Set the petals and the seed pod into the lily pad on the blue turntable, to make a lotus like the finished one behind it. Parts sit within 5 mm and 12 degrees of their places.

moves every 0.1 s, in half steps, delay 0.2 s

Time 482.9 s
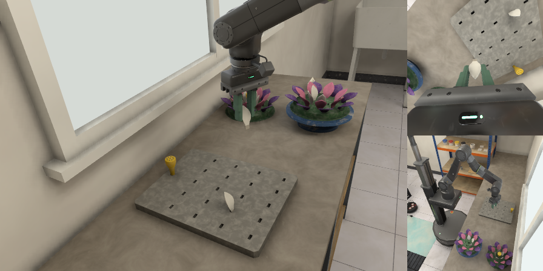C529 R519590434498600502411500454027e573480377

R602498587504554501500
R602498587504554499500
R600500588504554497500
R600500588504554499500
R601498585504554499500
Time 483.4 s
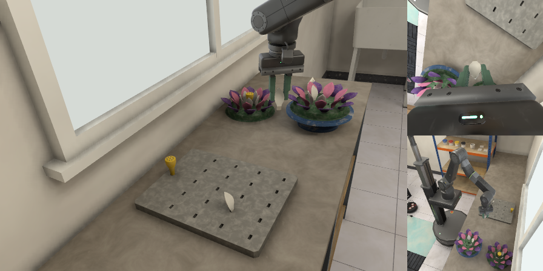C529 R547590459500600505400500503027e583480388

R601496585504554497500
R599500586504554497500
R599500586504554497500
R599506584504548497500
R594518579504536497500
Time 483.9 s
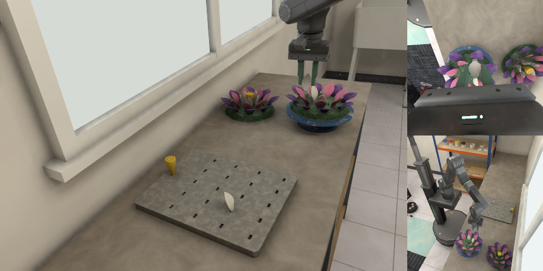C529 R574590483504600507415500552027e591485402

R571536559504522497500
R541554532502510500500
R515554511
R504540501502500500500
R500520498
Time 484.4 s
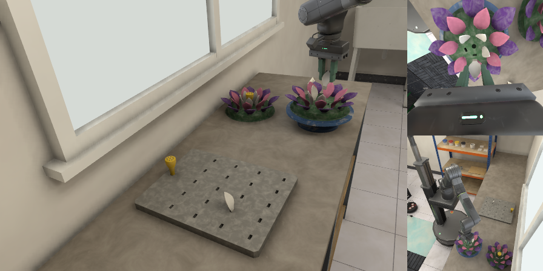C529 R594598501508599506433500575027e598494417

R499506496
hold
hold
hold
hold
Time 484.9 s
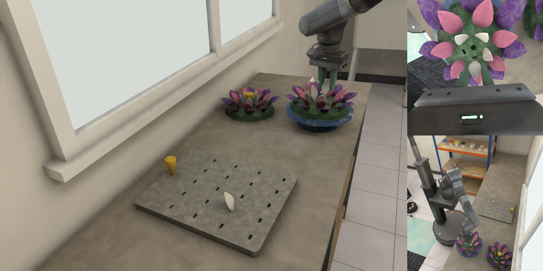C529 R595604502508599507433500575027e597497419

hold
hold
R499498496
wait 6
R502500498
R501504496
R501506496
R501508496
R502510498
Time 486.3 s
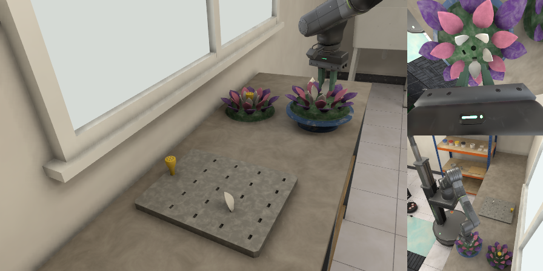C529 R595605502508599507433500575027e597497419

R502510498
R502508498
R500508498
R500508498
R500506498
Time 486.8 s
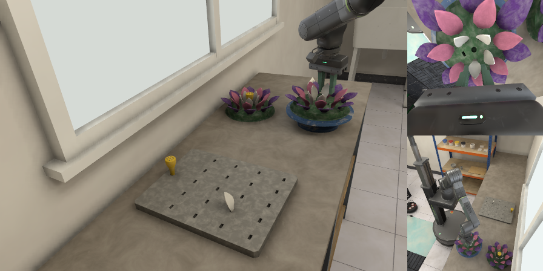C529 R595608501508599507433500575027e597498420

R502504498
hold
hold
R502498498500500500510
R502498498500500500506
hold
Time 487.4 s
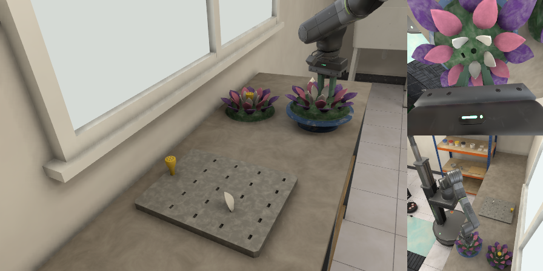C529 R595609502508599507433500575027e596499421

hold
hold
R499488496
R499474496
R491454487500498500500
R478434472500496500500
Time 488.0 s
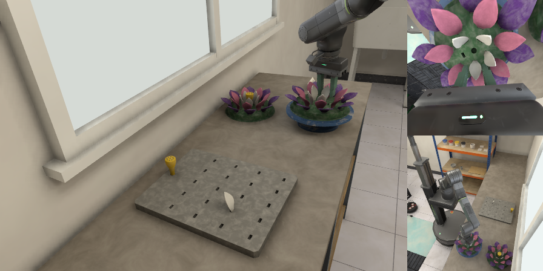C529 R595609501508599507433500575033e597499421

R456440444500486500500
R434462420500474500500
R419484404498462502500
R416494399496452503500
R418498398496448501500
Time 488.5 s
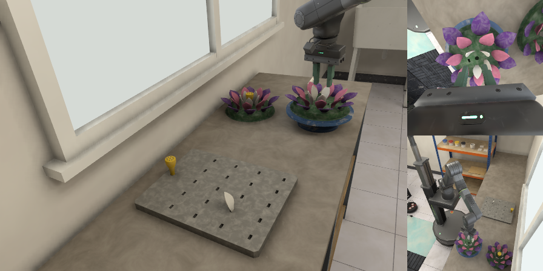C529 R586596491507599508426500567033e594488409

R416498399496448501500
R416498399496450503500
R418498398496448503500
R418498398496448501500
R416498399496448501500
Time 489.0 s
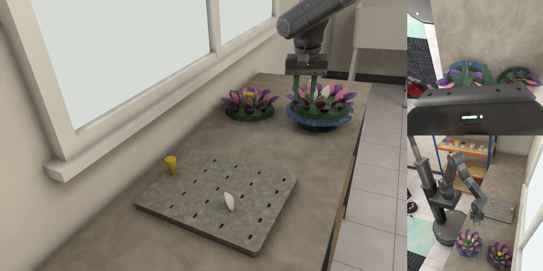C529 R563596464502600507403500526033e588480392

R418500398496448501500
R418498398496448501500
R418498400496448501500
R418498400496448499500
R418498398496450499500
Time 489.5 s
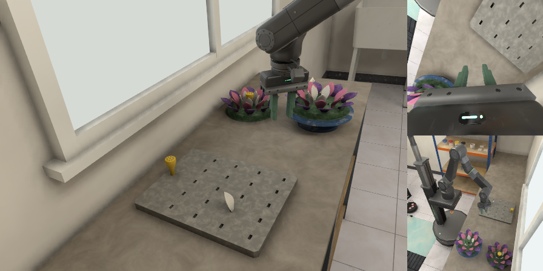C529 R540596437499600505403500477033e581476377

R418500398496450499500
R418502400498448498500
R419508402498448500500
R424524407496454501500
R432542416498464498500
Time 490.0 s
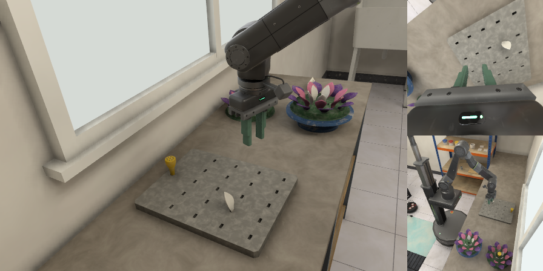C529 R517596410500600502425501434033e573476366

R449556439498478498500
R472562465498488500500
R491552486
R499536494
R502518500
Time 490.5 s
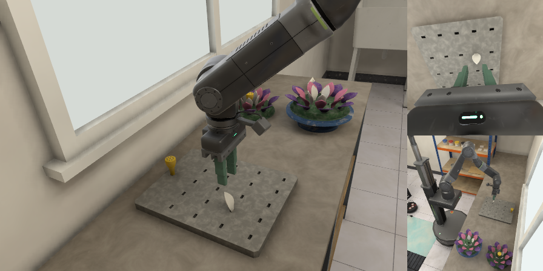C529 R502608391501600500447501415033e559484360

R502506502
hold
hold
hold
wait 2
R504500501
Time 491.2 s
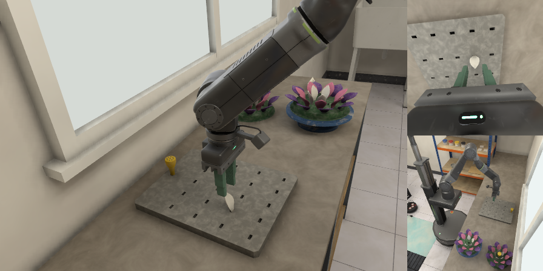C529 R501613390500600500447500415033e556486360

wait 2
R502500500
R502512500
R502526500
R502538500
R502542500
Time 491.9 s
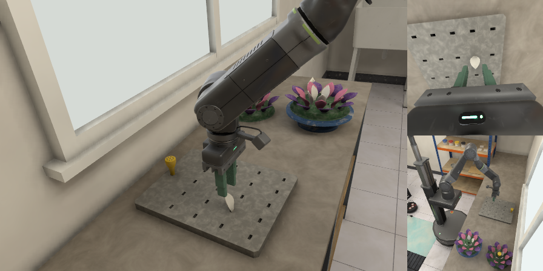C529 R501614390500600500447500415033e555486360

R502534500
R500522500
R502510500
hold
hold
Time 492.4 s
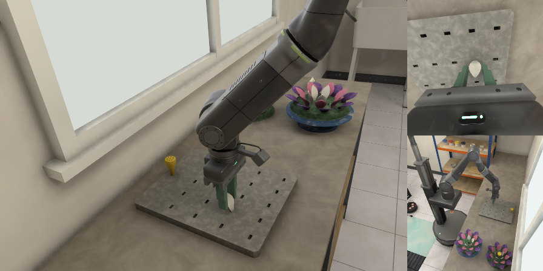C529 R501624390500600500447500415033e550491362

hold
R502498500500500500488
hold
hold
hold
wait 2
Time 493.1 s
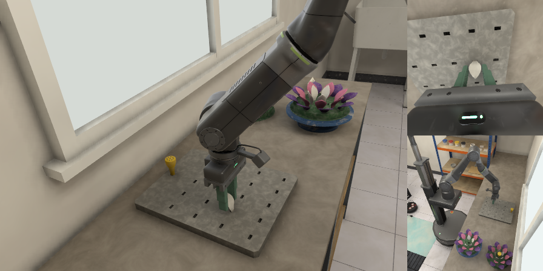C529 R501624390500600500447500415027e549491362

R500490502
R500476502
R502448500
R504414499500502500500
R513390512500514500500
R528384529500532502500
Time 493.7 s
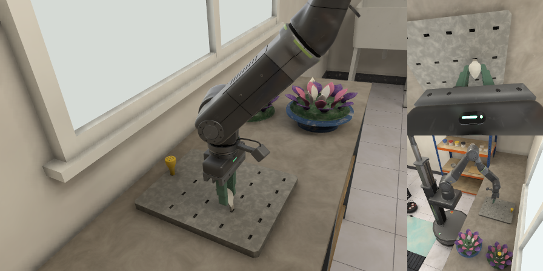C529 R501619390500600500447500415027e553489361

R550400553502552502500
R571426575502574500500
R584458591502586500500
R592482598502590502500
R594494599504590501500
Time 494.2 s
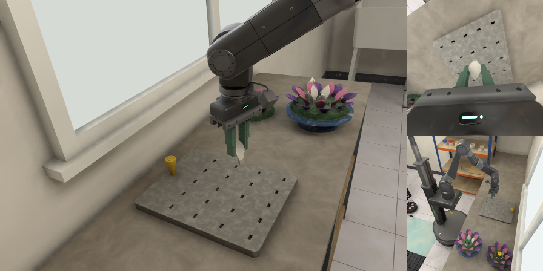C529 R511592401499600501419500441027e573476361

R596500599504590499500
R594500599504592499500
R594500599504592497500
R593500597504590497500
R595502597505590497500
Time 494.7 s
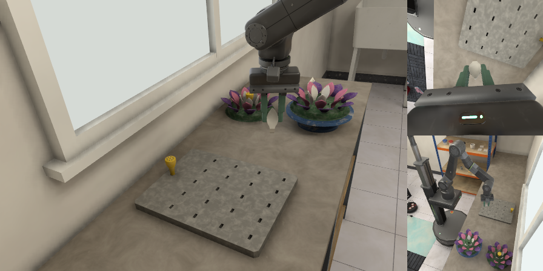C529 R536590428500600503402499522027e583473371

R596500599505592495500
R594500599503592495500
R593500597502590498500
R593500597501590496500
R593500597501590496500
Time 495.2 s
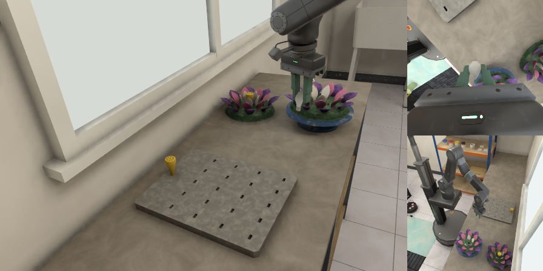C529 R561590454506600503453500588027e589476385

R593502595501590496500
R590508592501580496500
R585518587501562496500
R567536568502540498500
R539554539502518500500
